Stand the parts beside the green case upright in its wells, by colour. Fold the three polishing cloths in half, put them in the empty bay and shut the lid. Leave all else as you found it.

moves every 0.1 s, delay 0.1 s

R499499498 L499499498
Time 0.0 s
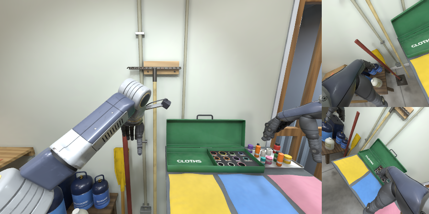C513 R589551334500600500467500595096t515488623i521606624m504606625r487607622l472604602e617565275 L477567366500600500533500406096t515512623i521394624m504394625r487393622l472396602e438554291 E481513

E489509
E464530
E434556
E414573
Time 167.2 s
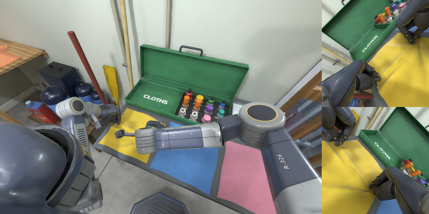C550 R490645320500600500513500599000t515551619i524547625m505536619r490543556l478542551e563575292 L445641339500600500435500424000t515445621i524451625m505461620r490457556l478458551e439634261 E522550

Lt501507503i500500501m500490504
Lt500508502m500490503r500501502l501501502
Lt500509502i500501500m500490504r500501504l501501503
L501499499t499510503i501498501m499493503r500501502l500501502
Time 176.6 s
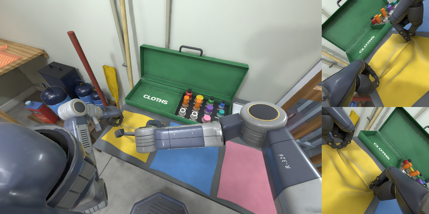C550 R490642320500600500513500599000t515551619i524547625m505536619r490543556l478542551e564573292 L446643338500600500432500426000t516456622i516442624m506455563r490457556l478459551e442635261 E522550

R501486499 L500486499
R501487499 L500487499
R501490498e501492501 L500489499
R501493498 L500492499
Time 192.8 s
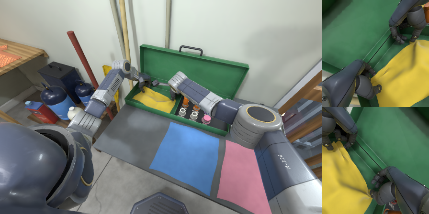C550 R519642382500600500513500599028t515526624i524569626m506568625r490540564l479539557e561576292 L478642400500600500432500426020t515477624i515429625m507456570r490459563l478460557e431607312 E522550

Rr500500502 Lm500500504l500500502
Rl500500502 Li500501500r500500502
Lt500499500r500500502
Ll501501501
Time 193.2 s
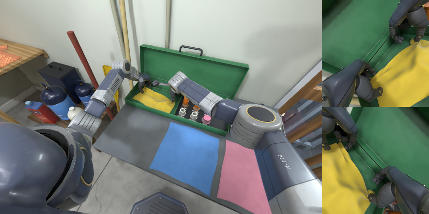C550 R519642382500600500513500599035t515522624i523572625m507571625r490540566l479539559e561576292 L478642400500600500432500426021t515478624i515428625m507456574r490460566l479461559e431607312 E522550

Rl501500500
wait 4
R501498499 L501498500
R502497501 L501497502
R503496503 L502495504
R503494504 L503493504
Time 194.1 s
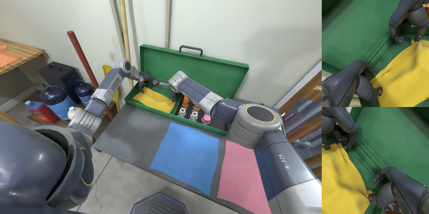C550 R520641384500600500513500599035t515522624i523572625m507571625r490540566l479539559e560576292 L478641401500600500432500426021t515478624i515428625m507456574r490460566l479461559e431606313 E522550

R502490503 L503490503
R502486501 L502487502
R502484500 L501484500
R501483499 L501483498
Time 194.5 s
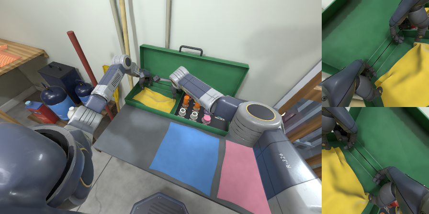C550 R521636385500600500513500599035t515522624i523572625m507571625r490540566l479539559e560574292 L479636403500600500432500426021t515478624i515428625m507456574r490460566l479461559e432603315 E522550

R500485498 L500485499
R501489498 L500488499
R501492498 L501492498
R501495498 L501495499e498495503
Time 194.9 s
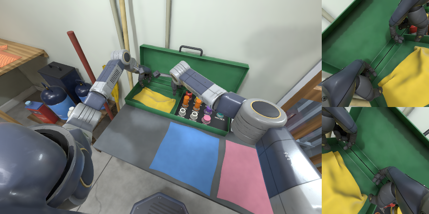C550 R521631385500600500513500599035t515522624i523572625m507571625r490540566l479539559e561572293 L479631403500600500432500426021t515478624i515428625m507456574r490460566l479461559e431602316 E522550

Re497497501
hold
hold
hold
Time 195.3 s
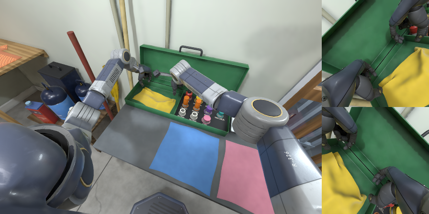C550 R521631385500600500513500599035t515522624i523572625m507571625r490540566l479539559e561571293 L479631403500600500432500426021t515478624i515428625m507456574r490460566l479461559e430601316 E522550

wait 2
Rt500496501i500505502m499496498
Rt500486502i498516503m498484487
Rt500475501i496523501m499474469
Rt500473498i495526497m501478461
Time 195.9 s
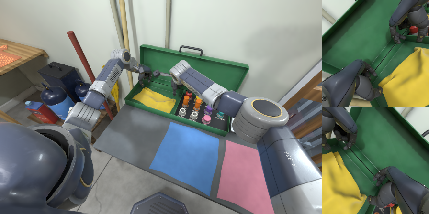C550 R521631385500600500513500599048t515508626i521588628m505554610r490540566l479539559e561571293 L479631403500600500432500426021t515478624i515428625m507456574r490460566l479461559e430601316 E522550

Rt500480497i494518496m501490469
Rm501499482
Rm500500491
hold
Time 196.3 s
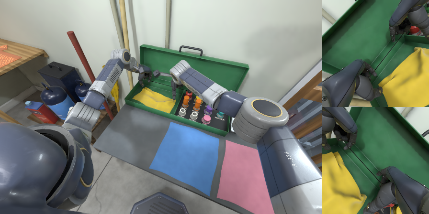C550 R521631385500600500513500599072t515489623i516606624m506544577r490540566l479539559e561571293 L479631403500600500432500426021t515478624i515428625m507456574r490460566l479461559e430601316 E522550

R500498497t500507501i499496501 L500498498t500506500i500495500
R500497495t500516501i499489501 L499497495t500507500i500493500
R500495491500501501500i499489501 L498495491500498500500
R498492484500501502500t500512500i500487500 L496492485499496499500
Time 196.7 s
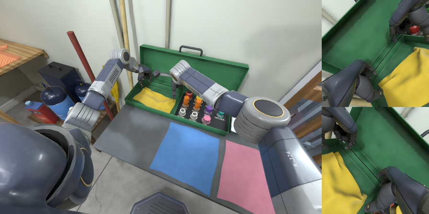C550 R520631384500600500514500599056t515500625i515597625m506544575r490540566l479539559e562571292 L478631402500600500433500426029t515484624i515422625m507456574r490460566l479461559e430601316 E522550

R496489477501501502500t500512500i500487500 L493489478498496498500
R497486469501502503500t500507500i500487500e528492495 L491486471498494497500
R497484462500503504500t500506500i500494500e529490494 L490485465498493497500
R501487459500503504500i500498500e528493493 L495487462497494498500
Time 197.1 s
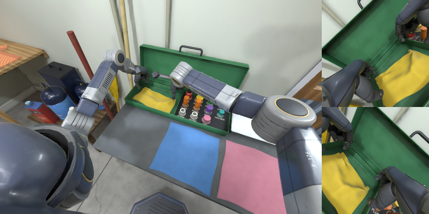C550 R518625371495600501517499599035t515512624i515581625m506544575r490540566l479539559e575567290 L474624389504600498440501420031t515485624i515421625m507456574r490460566l479461559e424607308 E522550

R505490459500503503500t501511499i501490499m500500498r500500498l500500499 L502490461497495498500
R511495460500503503500t501500500i500497500m500500499r500501500l500500501 L508495461498496498500
R514498460500503503500t501508499i501490499m500500498r500500499l500500499 L513498461498496498500
R516500459499503502500t500496500i500504500m500500501r500500501l500500501e528501485 L516499460498497498500
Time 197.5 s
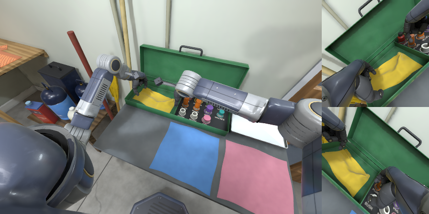C550 R522622354490599503522499598027t516517624i515575625m506544573r490540565l479539559e589566285 L477622373508600496446501416031t515485624i515421625m507456574r490460566l479461559e423614300 E522550

R516500459499503502500e527498484 L516500459498497498500
R516500459500503502500i499506501e526499483 L515500459498497498500
R516500459500503502500e526503481 L515500460498497499500
R517500459500503502500e524503480 L516500460499498499500
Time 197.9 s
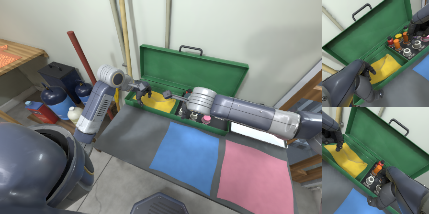C550 R529622336488599504526499596032t515515624i515579625m506544574r490540566l479539560e601566277 L484622355511599494451500413031t515485624i515421625m507456574r490460566l479461559e426622291 E522550

R517501460500503502500e523503479 L517500460499498499500
R518503461e523503477 L518502461498498499500e509511484
R520505462499501501500e523503475 L519504463499499499500e511511484
R521507463499501501500e523504472 L521507464499499499500e514513482
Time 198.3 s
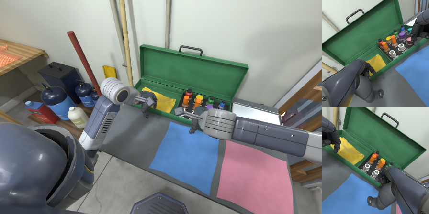C550 R537623319485599505530499596032t515515624i515579626m506544574r490540566l479539560e611568267 L492623338513599493453500412031t515485624i515421625m507456574r490460566l479461559e430628283 E522550

R522509464e522504469 L523509465
R523510465e522503465 L523510466
R523511465e521501462 L523511466
R523511466e519500459 L523511466
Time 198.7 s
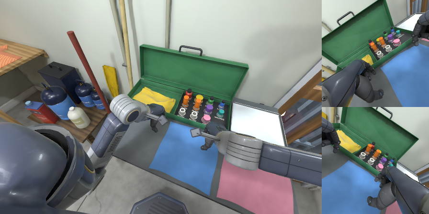C550 R547628304485599505530500595032t515515624i515579626m506544574r490540566l479539560e621569251 L502628323514599493454500411031t515485624i515421625m507456574r490460566l479461559e439633271 E522550

R521511468e516501458 L522511469
R513512479e509503472 L514510480e509504476
R505512490e503505488 L506511491e483497498
R501513497e501506495 L500514496e471494508
